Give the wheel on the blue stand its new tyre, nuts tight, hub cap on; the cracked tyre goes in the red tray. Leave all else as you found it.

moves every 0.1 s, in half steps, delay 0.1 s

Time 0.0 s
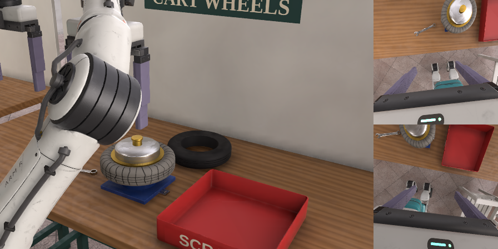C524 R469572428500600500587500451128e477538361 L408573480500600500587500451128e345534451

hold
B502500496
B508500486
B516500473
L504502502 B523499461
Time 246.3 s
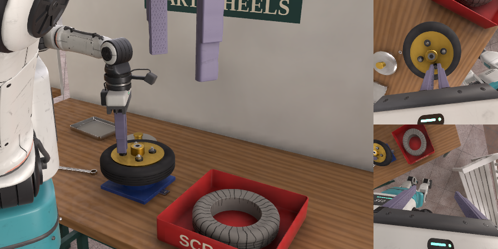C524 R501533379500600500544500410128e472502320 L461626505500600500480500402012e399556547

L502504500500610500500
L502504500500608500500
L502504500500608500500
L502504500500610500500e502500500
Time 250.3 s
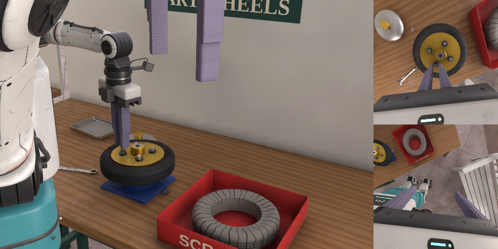C524 R501533379500600500544500410128e472502320 L461622505500600500581500441018e399553546

L500502500500384500500
L502516500500392500500e502500500
L502528500500404500482e504502500
L502520498500442498500e500502500
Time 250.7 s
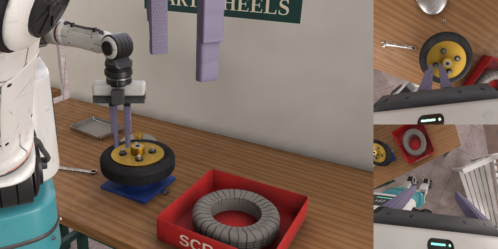C524 R501533379500600500544500410128e472502320 L462624505500600500598500521018e400553546

L500508498500480498500
hold
L500500500500508500500
L500500500500550500500
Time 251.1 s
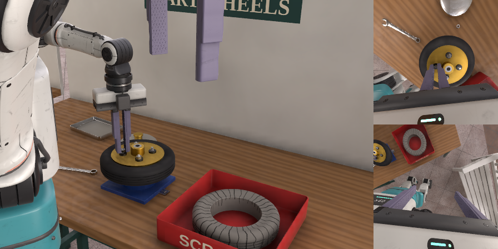C524 R501533379500600500544500410128e472502320 L461626504500600500593500537012e399553546

L500500500500592500500
L500500500500610500500
L502500500500614500500e502500500
L502500500500614500500
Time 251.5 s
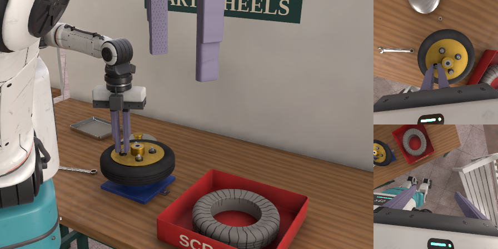C524 R501533379500600500544500410128e472502320 L461626504500600500595500470012e399554547

L502500500500614500500
L502500500500614500500e500498500
L502500500500612500500
L502500500500612500500
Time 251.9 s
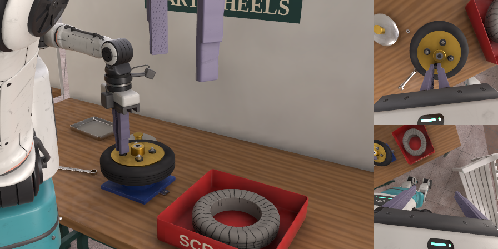C524 R501533379500600500544500410128e472502320 L461626505500600500539500408012e399554547

L502500500500614500500
L502500500500614500500e502500500
L502500500500614500500
L502500498500614500500
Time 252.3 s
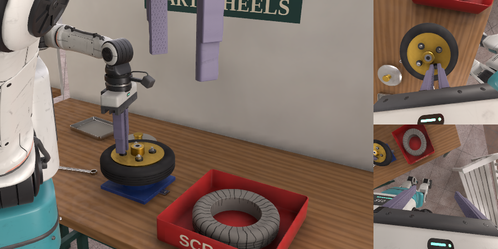C524 R501533379500600500544500410128e472502320 L461626505500600500454500411012e399555547

L502500498500614500500e500496500
L502500498498614500500
L502500498498614500500
L502500498500614500500
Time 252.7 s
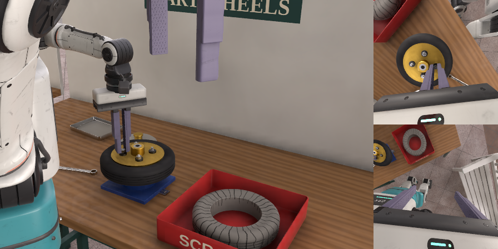C524 R501533379500600500544500410128e472502320 L461626505500600500403500478012e399555547

L502500498500614500500e502498500
L502500498498614500500
L502500498498614500500
L500500498500614500500
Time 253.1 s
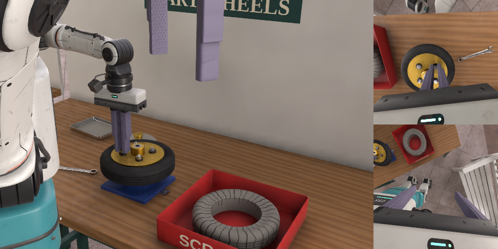C524 R501533379500600500544500410128e472502320 L461626505500600500420500560012e400556547

L500500498500614500500e500500500
L500500498498614500500
L500500498498606500500
L500500498500566500500
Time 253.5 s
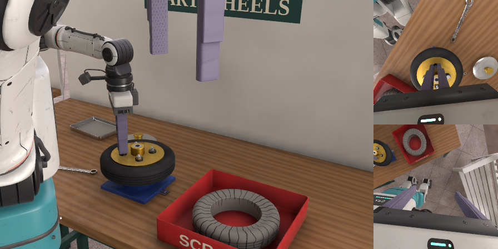C524 R501533379500600500544500410128e472502319 L462626505500600500494500600012e399557547

hold
hold
hold
L500500500498500500510
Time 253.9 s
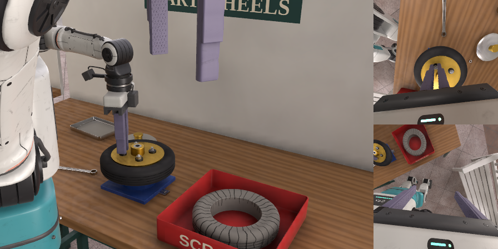C524 R501533379500600500544500410128e472502319 L462626505500600500514500599012e400557547

L500500500498500500506
hold
hold
hold
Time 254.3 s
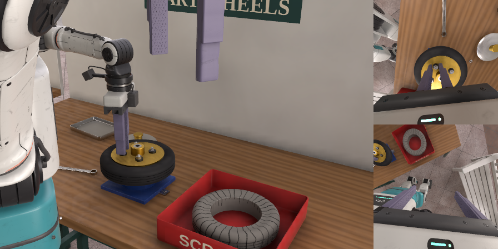C524 R501533379500600500544500410128e472502319 L462626505500600500514500599019e399557547

hold
L500492500500476500500e502488498
L500474500500436500500
L500472500500406500500
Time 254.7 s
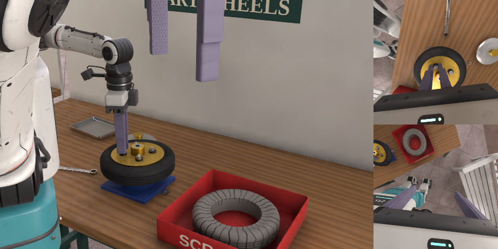C524 R501533379500600500544500410128e472502320 L462624504500600500491500600018e399555547

L500486500500392500500
L500498500500386502500e502492500
L500500500500384502500
L500500500502382500500
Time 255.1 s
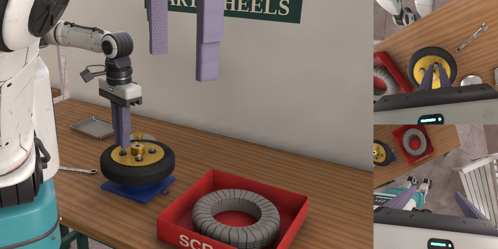C524 R501533379500600500544500410128e472502320 L462622504500600500419500558018e399554546

L498500500502382500500
L498500500500384500500e496492500
L500500500500384500500
L502500500500384500500
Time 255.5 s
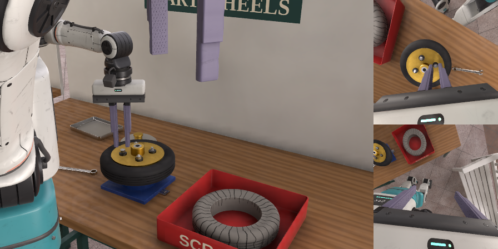C524 R501533379500600500544500410128e472502320 L461622505500600500404500473018e399553546

L500500500500384500500
L500500502500384500500
L500500500500384500500e498494500
L500500500500382500500
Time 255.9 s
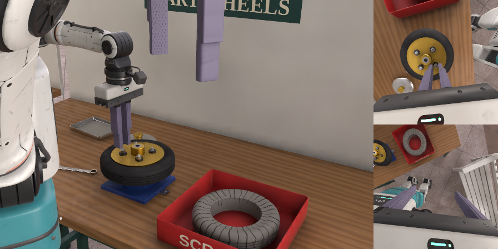C524 R501533379500600500544500410128e472502320 L461622505500600500461500408018e399553546

L500500500500384500500
L500500500500384500500e498494500
L500500500500384500500
L500500500500384500500
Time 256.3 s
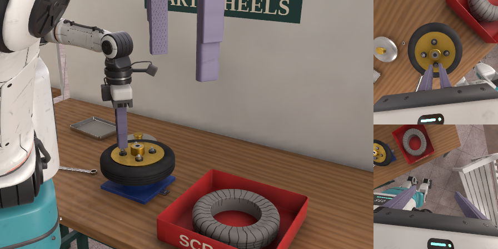C524 R501533379500600500544500410128e472502320 L461622505500600500547500412018e399552546

L498500500500382500500e498496500
L498500500500382500500
L500500500500384500500
L502510500500388500500e500496500
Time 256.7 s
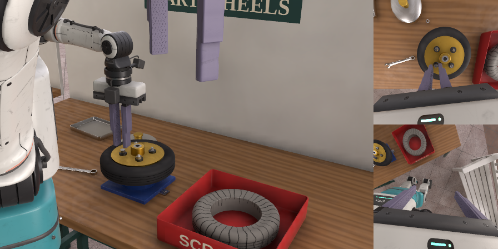C524 R501533379500600500544500410128e472502320 L461622505500600500598500482018e399551546

L502526498500394498500
L502526498500422498482
L500514500500464500500
hold
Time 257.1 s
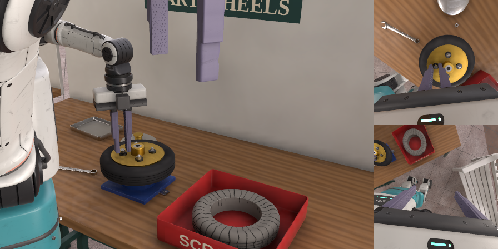C524 R501533379500600500544500410128e472502320 L462626504500600500593500538018e400552546

hold
hold
hold
L502500500500526500500
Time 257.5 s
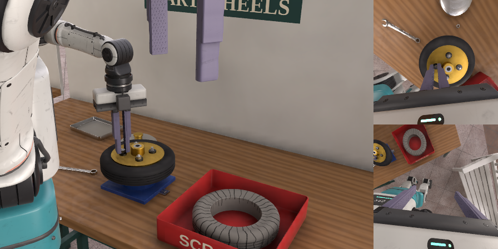C524 R501533379500600500544500410128e472502320 L461626504500600500593500538012e400552546

L502500500500572500500
L502500500500604500500e502502500
L502500500500614500500
L502500500500614500500
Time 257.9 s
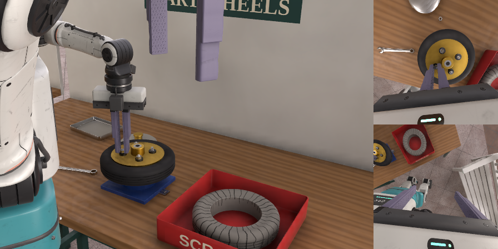C524 R501533379500600500544500410128e472502320 L461626504500600500596500471012e399553546

L502500500500614500500e500498500
L502500500500616500500
L502500500500616500500
L502500500500614500500
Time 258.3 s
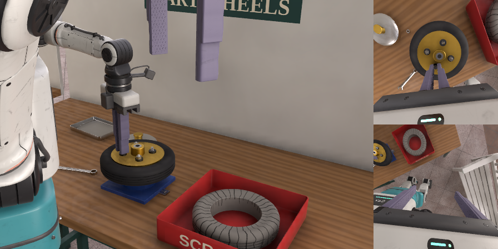C524 R501533379500600500544500410128e472502320 L461626505500600500539500408012e399553546

L502500500500614500500e500498500
L504500500500614500500
L504500500500616500500
L504500498500616500500
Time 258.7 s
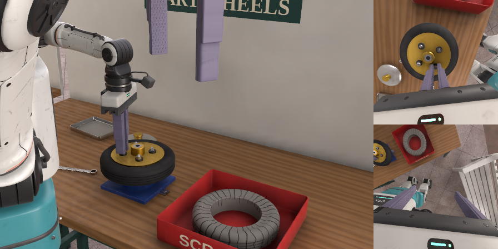C524 R501533379500600500544500410128e472502320 L461626505500600500455500411012e399554546

L504500498500614500500e498498502
L502500498500614500500
L502500498498616500500
L502500498498616500500e500502500
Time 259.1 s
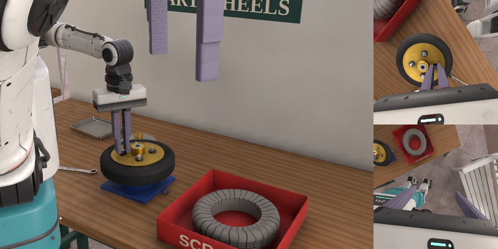C524 R501533379500600500544500410128e472502320 L461626505499600500403500478012e400554546

L502500498498614498500
L502500498500614498500
L502500498500614500500e502500500
L502500498500614500500
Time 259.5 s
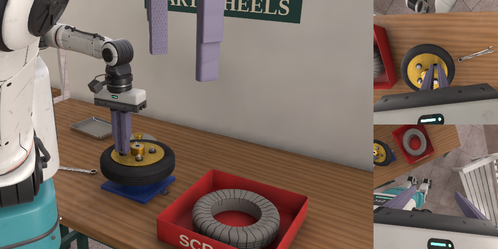C524 R501533379500600500544500410128e472502320 L461626505500600500420499560012e400555546

L502500498498614500500
L500500498498614500500e498500500
L500500498498614500500
L500500498500588500510
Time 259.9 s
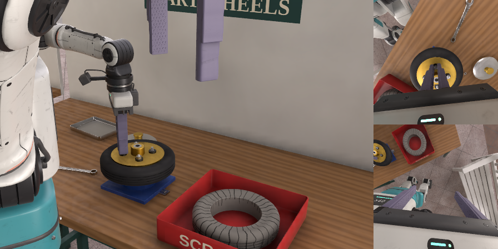C524 R501533379500600500544500410128e472502320 L462627505500600500495500600012e400555547

L500500498500542500506
hold
hold
hold
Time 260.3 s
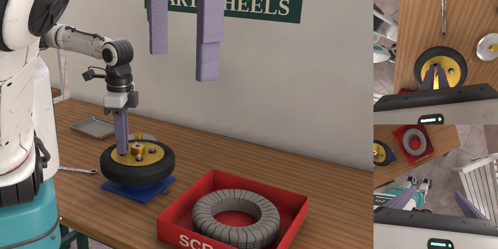C524 R501533379500600500544500410128e472502320 L462627504500600500514500599018e400555547

hold
L500490502500476500500
L500474502500436500500e498482498
L500472500500406500500
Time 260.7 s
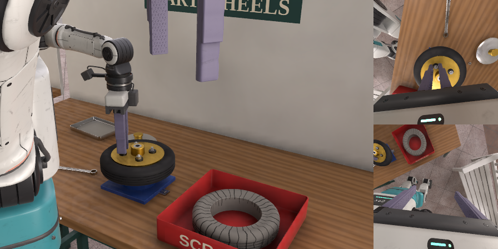C524 R501533379500600500544500410128e472502320 L462624505500600500491500600018e399554546

L500486500500390500500
L500496500500384500500
L500500500500384500500e498494500
L500500500500384500500
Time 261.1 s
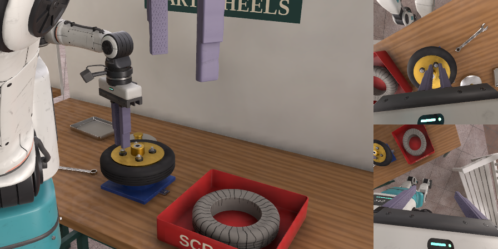C524 R501533379500600500544500410128e472502320 L462622505500600500418500558018e399552546

L500500500500384500500
L500500500500384500500
L500500500500384500500e496490500
L500500500500384500500
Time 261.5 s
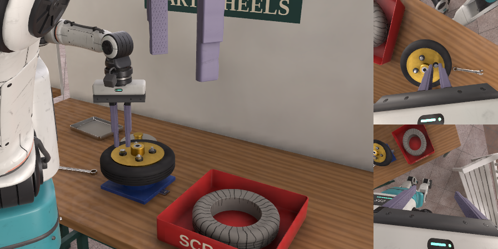C524 R501533379500600500544500410128e472502320 L462622505500600500404500473018e399552546

L500500500500382500500
L500500500500382500500
L498500500500384500500e502494498
L498500500500384500500
